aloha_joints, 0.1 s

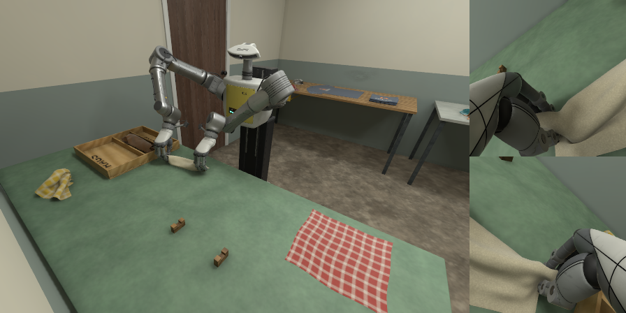R joints 115 43 -125 100 -112 29 -99, 643 -83 847, 1 1 -100, 95 30 2, 0, tips 18 46 132, 25 61 136, 6 55 134, -11 54 132. L joints 105 51 -120 131 44 -68 129, 587 118 847, 1 0 -100, -98 -20 -2, 8, tips 17 -38 133, 27 -63 136, 7 -61 136, -11 -54 132. Torso joints 604. Base. Camera 1195 767 1410, -70 -52 -50, -61 79 3
[1.833, 0.889, -2.093, 2.287, 0.768, -1.181, 2.258, 0.08, 0.017, -0.038, 0.133, 0.027, -0.063, 0.136, 0.007, -0.061, 0.136, -0.011, -0.054, 0.132, 2.003, 0.758, -2.177, 1.737, -1.959, 0.513, -1.723, 0.00, 0.018, 0.046, 0.132, 0.025, 0.061, 0.136, 0.006, 0.055, 0.134, -0.011, 0.054, 0.132, 0.604, 0.000, 0.000, 0.000]

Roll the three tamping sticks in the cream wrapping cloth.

[1.842, 0.895, -2.088, 2.288, 0.779, -1.178, 2.247, 0.00, 0.019, -0.068, 0.121, 0.022, -0.043, 0.128, 0.006, -0.050, 0.131, -0.011, -0.054, 0.132, 2.013, 0.762, -2.180, 1.738, -1.939, 0.510, -1.739, 0.00, 0.021, 0.071, 0.120, 0.022, 0.040, 0.127, 0.006, 0.050, 0.131, -0.012, 0.054, 0.132, 0.604, 0.000, 0.000, 0.000]
